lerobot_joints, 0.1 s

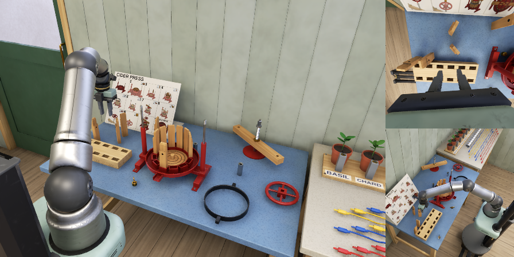R joints -29 49 4 65 -4 65 25, 601 340 195, 0 0 -100, 14 -99 0, 34. Torso joints 504. Base. Camera -349 -506 832, 79 33 -51, 40 -92 2
{"j1.pos": -28.9, "j2.pos": 49.4, "j3.pos": 4.4, "j4.pos": 65.3, "j5.pos": -3.7, "j6.pos": 65.4, "j7.pos": 25.5, "grip.pos": 31, "t1.pos": 504.1, "forward.pos": 0.0, "left.pos": 0.0, "turn_left.pos": 0.0}

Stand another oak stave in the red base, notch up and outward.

{"j1.pos": -28.9, "j2.pos": 49.3, "j3.pos": 4.4, "j4.pos": 65.4, "j5.pos": -3.7, "j6.pos": 65.4, "j7.pos": 25.4, "grip.pos": 31, "t1.pos": 504.1, "forward.pos": 0.0, "left.pos": 50.6, "turn_left.pos": 0.0}
